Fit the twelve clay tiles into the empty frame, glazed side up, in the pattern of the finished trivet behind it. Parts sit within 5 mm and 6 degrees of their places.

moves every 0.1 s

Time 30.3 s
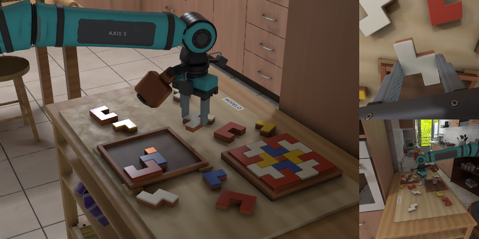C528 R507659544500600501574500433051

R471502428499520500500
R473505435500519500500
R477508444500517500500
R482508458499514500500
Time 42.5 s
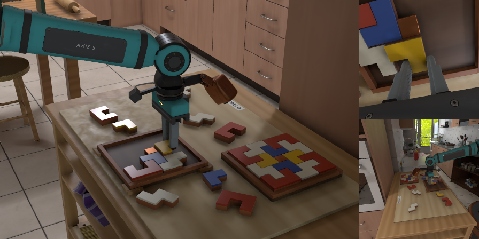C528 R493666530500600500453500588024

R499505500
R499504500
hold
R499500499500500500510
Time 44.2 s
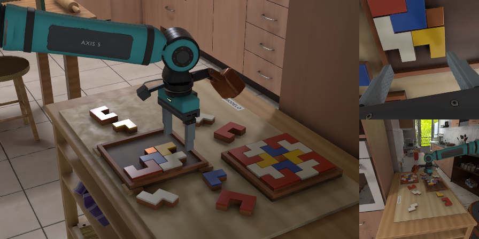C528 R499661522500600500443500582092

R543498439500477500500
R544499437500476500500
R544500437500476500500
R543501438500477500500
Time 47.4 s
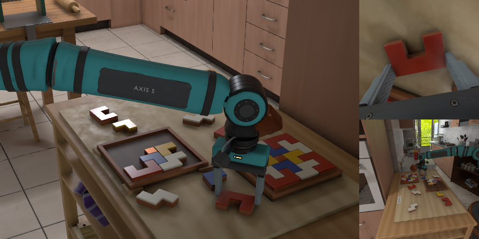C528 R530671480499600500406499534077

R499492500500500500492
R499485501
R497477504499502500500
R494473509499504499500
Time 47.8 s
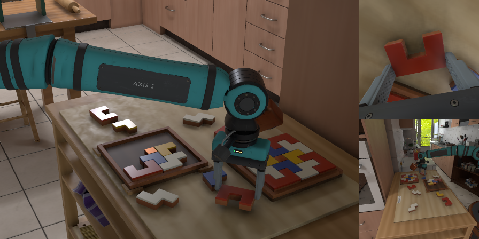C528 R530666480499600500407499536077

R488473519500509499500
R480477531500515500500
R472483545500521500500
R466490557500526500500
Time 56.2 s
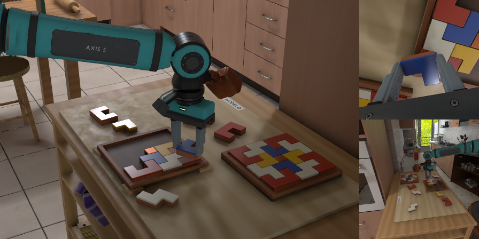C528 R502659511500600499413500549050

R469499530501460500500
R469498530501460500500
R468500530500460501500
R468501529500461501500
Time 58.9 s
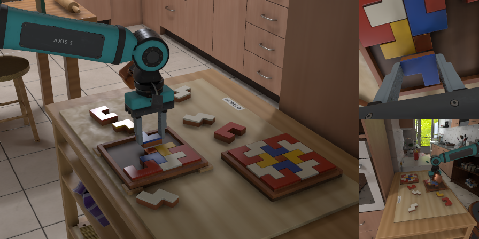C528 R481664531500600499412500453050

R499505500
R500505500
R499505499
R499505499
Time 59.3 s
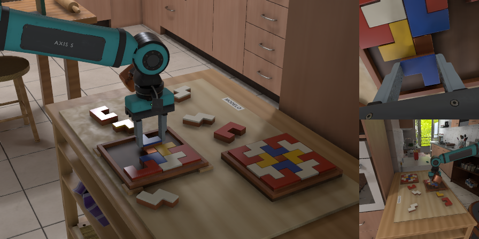C528 R481666531500600499412500453050

R499505499
R499504500
R499503500
R499501500
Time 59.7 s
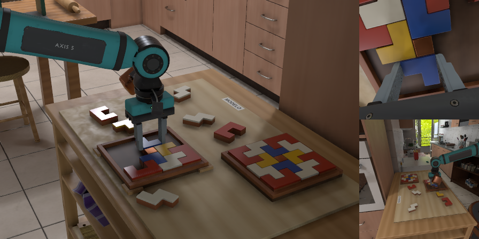C528 R481668531500600499412500453050

R499500499500500500510
R500499499500500500506
hold
hold
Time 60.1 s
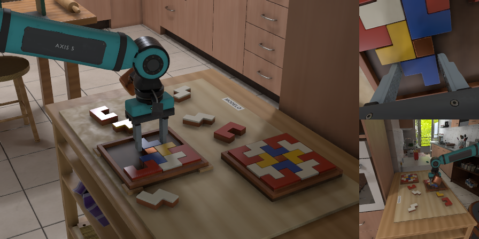C528 R481668531500600499412500453056

R499499500
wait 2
R499493499
R499487499
R499479495500499500500
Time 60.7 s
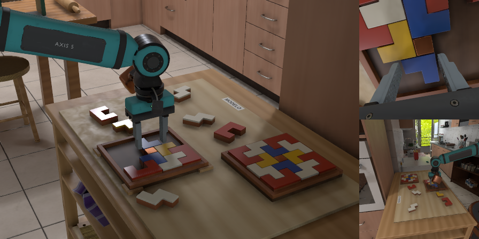C528 R481666531500600499412500453056

R499477490500497500485
R498481477500493500500
R498488463500489500500
R497495445500485500500
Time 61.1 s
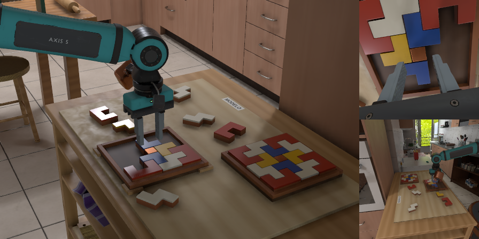C528 R481661523500600499416500445041

R497498432500482500500
R497499424500480500500
R496500423500479500500
R496504430500480500500
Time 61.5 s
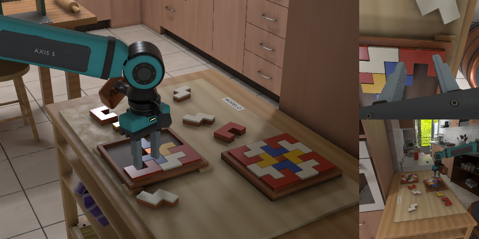C528 R480661498500600500432500427041

R497507440499482500500
R498509454499486500500
R498507467499490500500
R498505480499494500500
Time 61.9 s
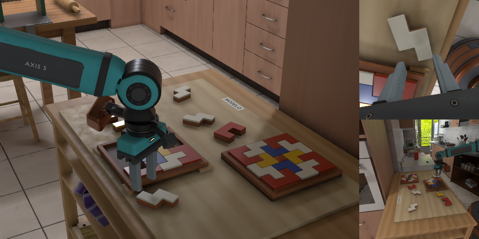C528 R479664482500600500445500417041

R498503489
R499501495
hold
R499499500500500500500
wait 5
R499499501
hold
hold
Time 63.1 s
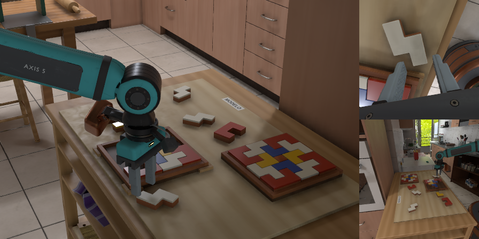C528 R479665480500600500446500416041

R500504501
R500508501
R500513501
R499513501
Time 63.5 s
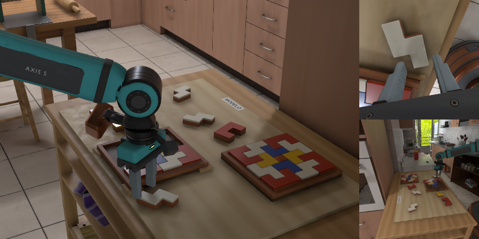C528 R479667481500600500446500416041

R499511500
R499507500
hold
R499501500500500500477
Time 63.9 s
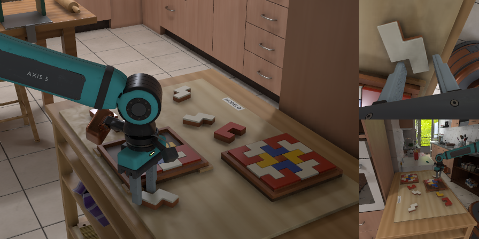C528 R479670481500600500446500416041

hold
hold
hold
R499498500
R499493500500500500493
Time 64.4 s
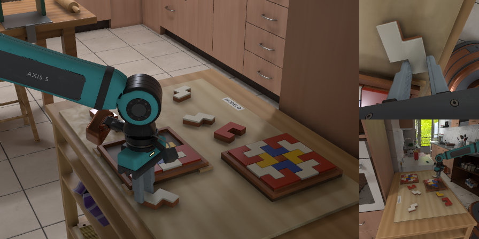C528 R479671481500600500446500416024

R499486501
R498477504500502500500
R495473510500504500504
R490473521500509499500
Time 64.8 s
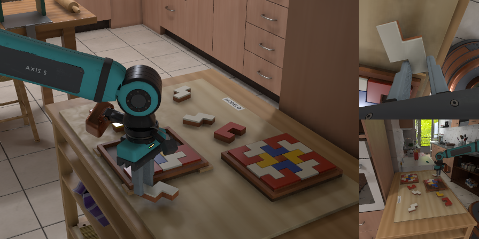C528 R479665482499600500444500417024

R484478534500514499500
R477485550500520499500
R473493561500524500500
R472501562500524500500
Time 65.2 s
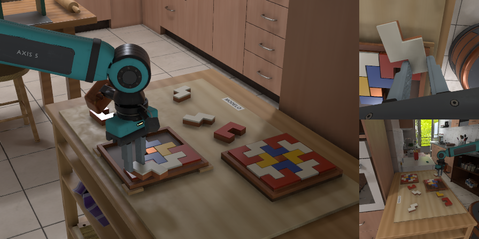C528 R473660496500600499428499430024

R474506555501523500500
R480508542501518500500
R485508530501514500500
R491505518501509500500
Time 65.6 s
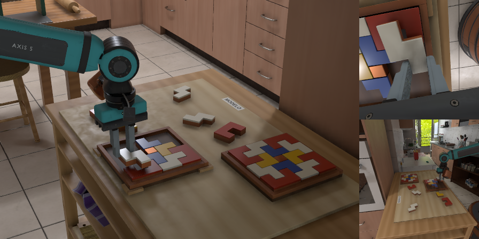C528 R465662512500600499414499449024

R494503510
hold
hold
hold
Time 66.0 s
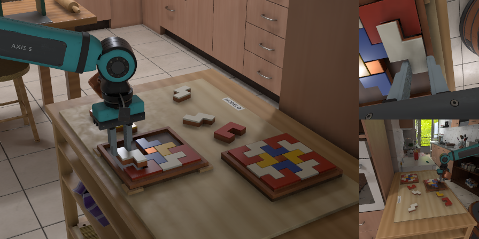C528 R464663515500600500412500452024

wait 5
R499499499
R499500499
R499501498
R499502499
R499503499
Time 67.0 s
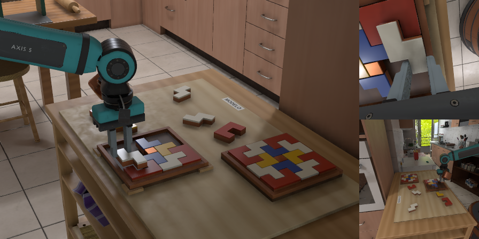C528 R464664514500600500412500452024

R499504500
R499504500
R500505500
R500505500
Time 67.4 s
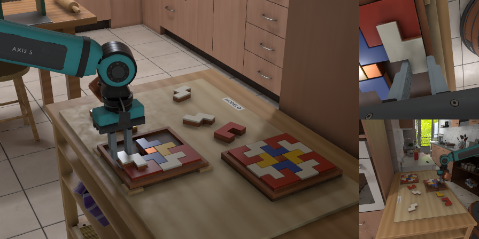C528 R464666515500600500412500452024

R499505500
R499505499
R498504499
R499503499
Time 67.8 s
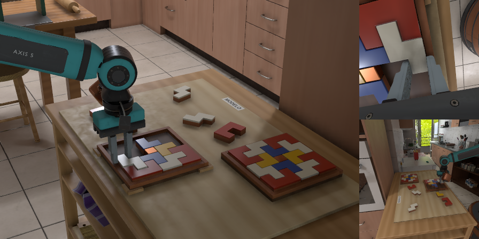C528 R464668514500600500412500452024

R499501500
R500500500500500500510
R499499500500499500506
hold
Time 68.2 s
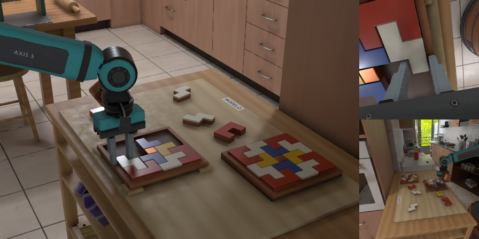C528 R464669515499600500412500452030

R499499500
hold
hold
R499493500
R499487500
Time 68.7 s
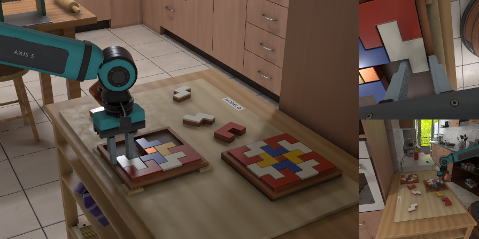C528 R464668515500600500412500452030

R502479503
R506477508500498500511
R514481520500494500500
R523489532500490500500
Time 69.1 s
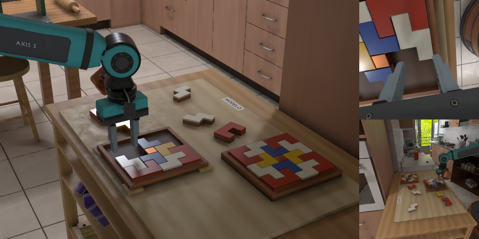C528 R467661518500600500414500448041

R534495548500485500500
R543499559500482500500
R547499567500480500500
R549500569500480499500
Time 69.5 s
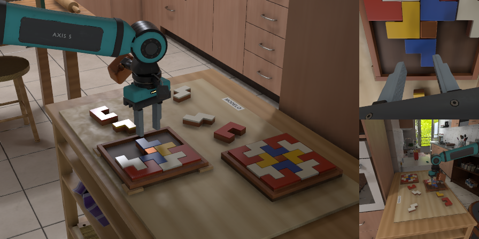C528 R481661538499600499427499432041

R549500569500480499500
R548501567501480499500
R544504561501481500500
R538507553501483500500
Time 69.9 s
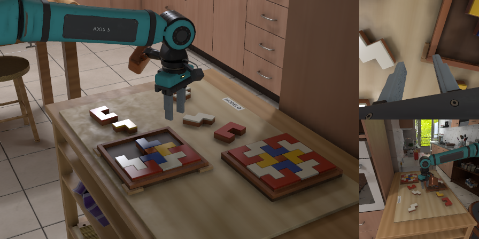C528 R497662561500600499445499417041

R529508540500486500500
R520507528500490499500
R512504516501494499500
R506502508501497499500
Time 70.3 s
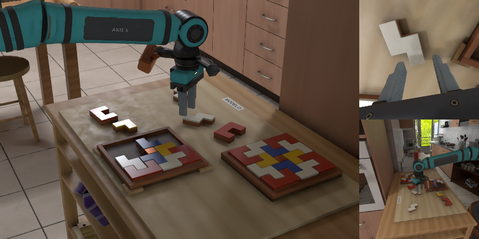C528 R504664571500600499455499411041

hold
hold
R500498499500500500500
hold
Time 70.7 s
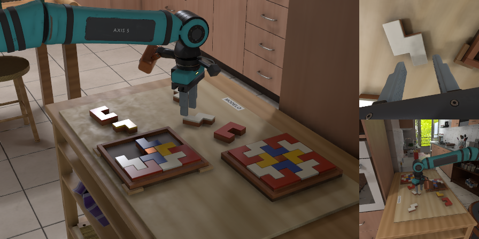C528 R505665571500600500455500411041

hold
R499504499
R499508499
R499513499
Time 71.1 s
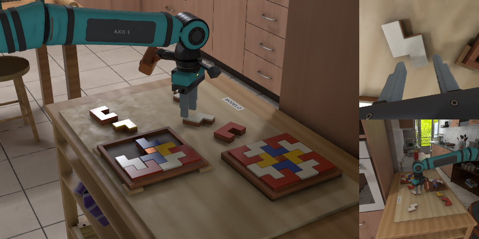C528 R505667571500600500455500411041

R499513499
R499510499
R499506499
R500502499
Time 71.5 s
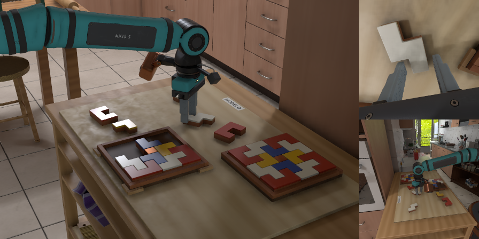C528 R505670571500600499455500411041

R499501499500500500477
hold
R499499499
hold
R500497499
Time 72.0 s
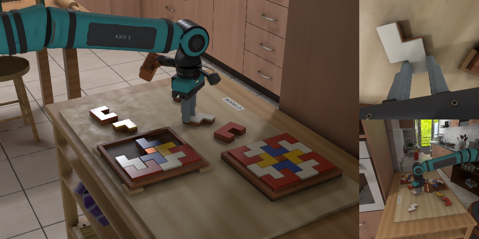C528 R505671571500600499455499411024

R499492499500500500493
R499485498
R497477496500502500504
R494473491500504500500
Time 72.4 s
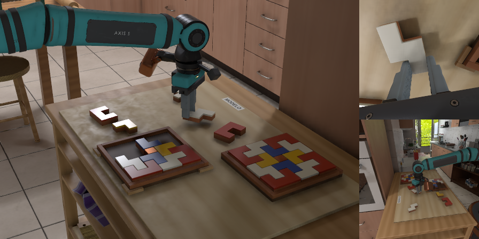C528 R505666571500600499454499411024

R488474481500510500500
R481477469501517499500
R472485455501524499500
R466492446500529500500
